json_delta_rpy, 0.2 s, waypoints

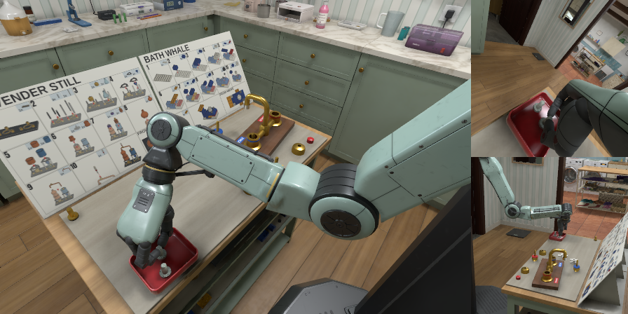R 542 -203 37, 2 3 -100, 58 81 4, 0, tips 22 40 129, 25 66 131, 8 54 76, -13 52 67. Base. Camera 466 115 561, -20 -73 -65, -97 23 4

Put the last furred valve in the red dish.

{"arm": {"position": {"x": -0.1, "y": -0.2, "z": -1.8}, "rotation": {"roll": -0.1, "pitch": -0.1, "yaw": 0.0}, "thumb": {"thumb_x": 1.0, "thumb_y": 6.9, "thumb_z": -2.5}, "index": {"index_x": 1.2, "index_y": -7.1, "index_z": -3.7}, "middle": {"middle_x": 0.0, "middle_y": 0.1, "middle_z": 0.0}, "ring": {"ring_x": 0.0, "ring_y": 0.0, "ring_z": -0.1}}, "base": {"forward": 0.1, "left": 0.0, "turn_left": 0.0}}
